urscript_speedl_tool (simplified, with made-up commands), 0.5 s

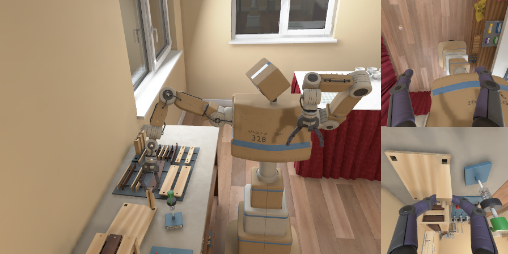R -280 1112 1276, -9 87 -48, 98 -2 -22, 21, tips 0 -19 145, 0 19 145. L 474 832 1222, 0 100 0, -99 0 16, 126, tips 0 75 146, 0 -74 147. Base. Camera 1271, -3 50 86, 100 6 0

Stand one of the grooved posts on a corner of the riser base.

right: speedl(in_tool([0.006, 0.001, 0.010, 0.00, 0.00, 0.00]), a=5)
right: rq_move(242)
right: set_thumb([0.000, 0.000, 0.000])
right: set_index([0.000, 0.000, 0.000])
left: speedl(in_tool([0.000, 0.000, 0.000, 0.00, 0.00, 0.00]), a=5)
left: rq_move(0)
left: set_thumb([0.000, 0.000, 0.000])
left: set_index([0.000, 0.000, 0.000])
set_base([0.000, 0.000, 0.000])
